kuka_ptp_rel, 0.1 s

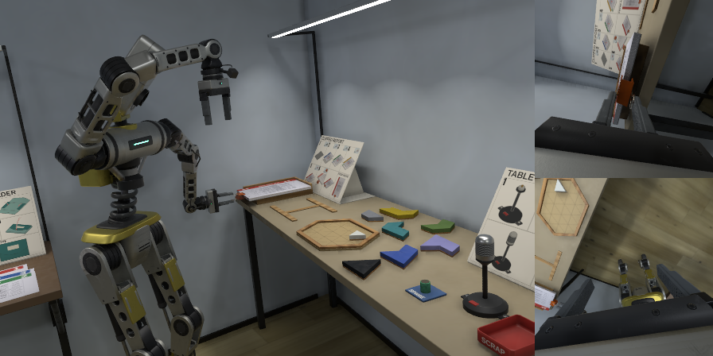R joints 137 1 -106 66 -42 97 -118, 402 38 491, 0 0 -100, 0 -100 0, 110. L joints -41 62 -61 55 -57 -94 109, 19 692 38, 71 71 -1, -1 0 -100, 29. Torso joints 459. Base. Camera 1145 -1191 599, -43 88 -22, 90 41 -11

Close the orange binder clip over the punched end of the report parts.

L: PTP_REL {A1 1.52, A2 -1.54, A3 0.36, A4 -2.92, A5 -0.52, A6 0.29, A7 0.64}
L: GRIP(18.9)
